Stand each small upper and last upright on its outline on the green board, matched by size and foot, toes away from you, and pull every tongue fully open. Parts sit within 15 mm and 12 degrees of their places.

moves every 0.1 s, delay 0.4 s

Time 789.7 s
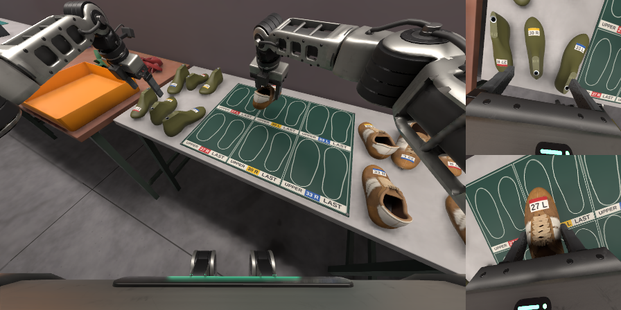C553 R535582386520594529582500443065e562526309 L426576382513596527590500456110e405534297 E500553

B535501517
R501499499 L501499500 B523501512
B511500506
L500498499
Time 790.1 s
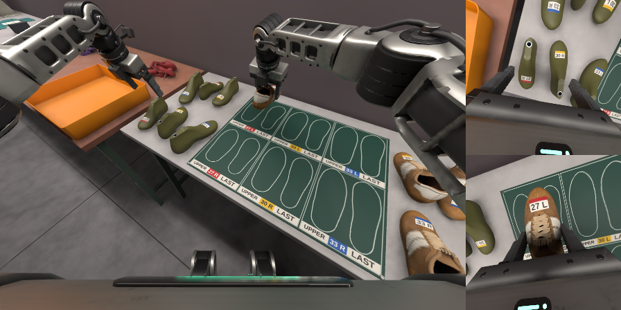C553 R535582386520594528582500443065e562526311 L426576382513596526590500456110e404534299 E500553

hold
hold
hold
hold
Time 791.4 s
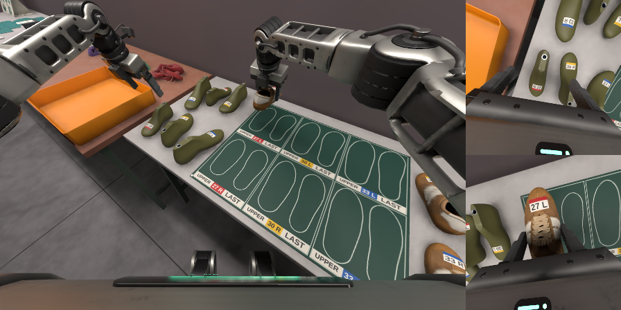C553 R536587387520594527581499442065e560529309 L426576382513596526590500456110e405534297 E500553

R500521500
R500511500501500500520
R501504500
hold
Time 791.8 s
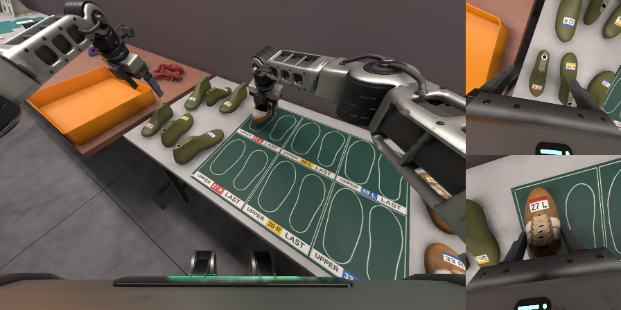C553 R536603387520594527581499442065e556538308 L426576382513596526590500456110e405534297 E500553

hold
hold
hold
R500494500
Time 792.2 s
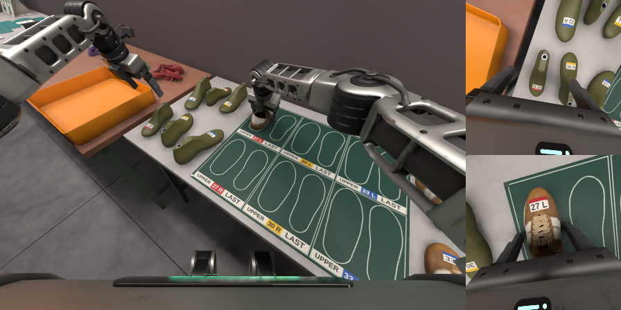C553 R536608387520594528581500442085e556540308 L426576382513596526590500456110e405534297 E500553

R500487500
R500479500
R500473499
R504471497499502501500
R510472492498506501503
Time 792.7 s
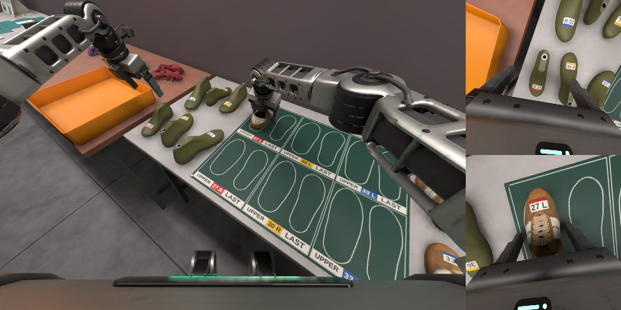C553 R536604387520594528581500442085e557538308 L426576382513596526590500456110e405534297 E500553

R523478482498513502500
R536485472497519503500
R546493465496524504500
R550499461496527505500
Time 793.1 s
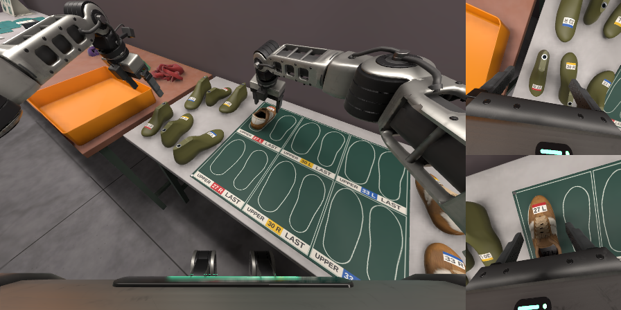C553 R538593385521594526579500439088e563531309 L426576382513596526590500456110e405534297 E500553

R552501460497528505500
R551502460497528505500
R550502461497528505500
R550502461498528506500
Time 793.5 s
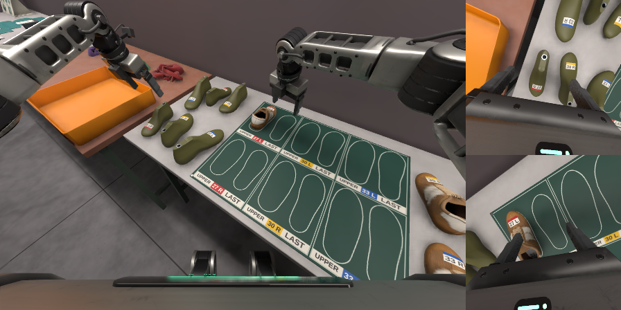C553 R557589371522596515554501416088e585527304 L426576382513596526590500456110e405534297 E500553

R550502461499527506500
R550501461499527506500
R550501462499527506500
R549501462500527506500
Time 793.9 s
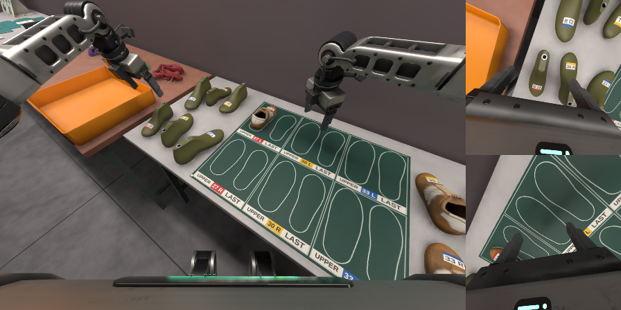C553 R579589353518598503514501401088e607527290 L426576382513596526590500456110e405534297 E500553

R549501463501527505500
R549501463502527505500
R549501464503527505500
R549500464503527505500
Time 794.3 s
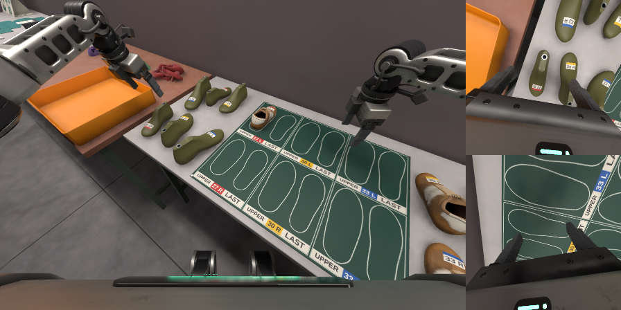C553 R601590336508600498472500404088e622528270 L426576382513596526590500456110e405534297 E500553

R549500464503527504500
R550501464504527504500
R550501465504527503500
R550500465504527503500
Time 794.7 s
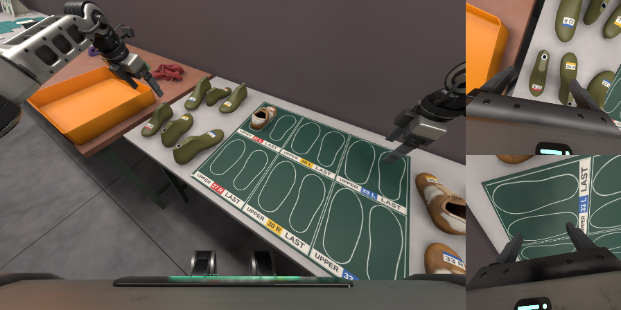C553 R623590320500600501435500424088e630529248 L426576382513596526590500456110e405534297 E500553

R551500465505527502500e497503465 Le500500499
R551501464505527501500
R551501465506527501500
R552500465506527501500
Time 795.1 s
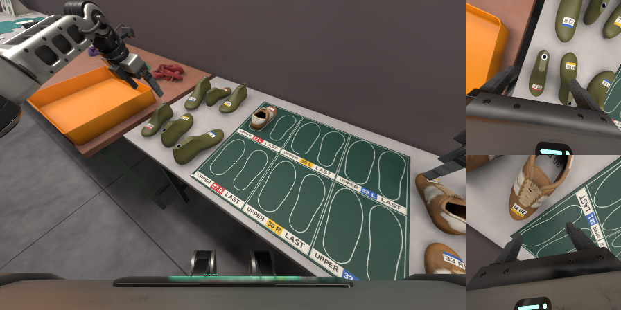C553 R645590304496600508410500457088e631528229 L426576382513596526590500456110e405534297 E500553

R552500465505527500500
R551500465505527499500e497505490
R550500466505526498500
R547500468505525498500
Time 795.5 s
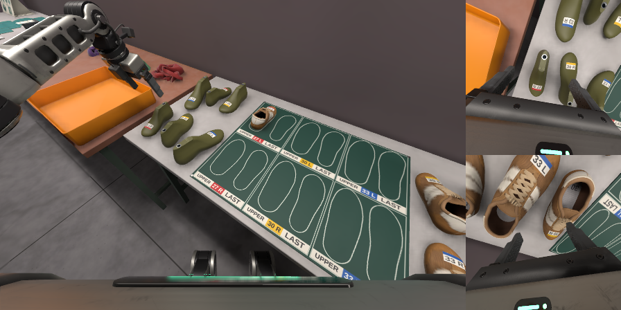C553 R668590288499598518400499498088e629529217 L426576382513596526590500456110e405534297 E500553

R539500473504520498500
R529500480502514498500
R517500489501509498500
R508500495
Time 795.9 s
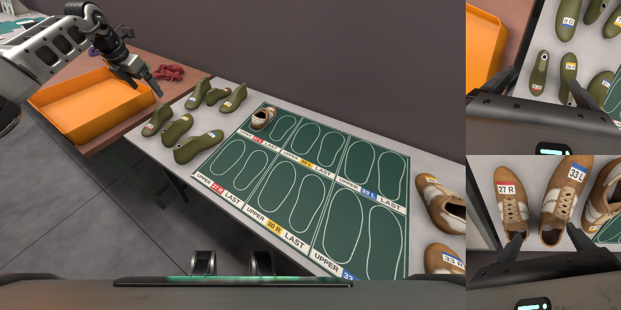C553 R690590272509597524407499537088e629530215 L426576382513596526590500456110e405534297 E500553

R503500498500501499500
R501500500500501500500
hold
hold
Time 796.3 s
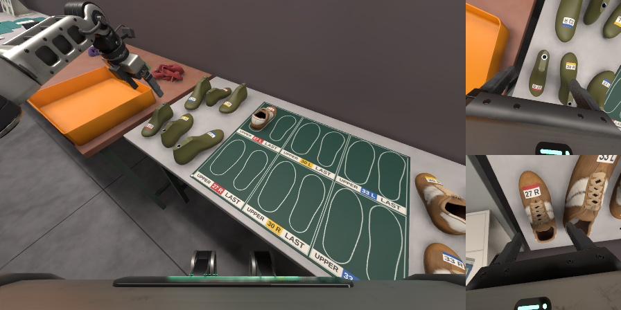C553 R699590266515596525414500551088e629530216 L426576382513596526590500456110e405534297 E500553

R501509501
R502519502500501500500
R502527502
R501530501
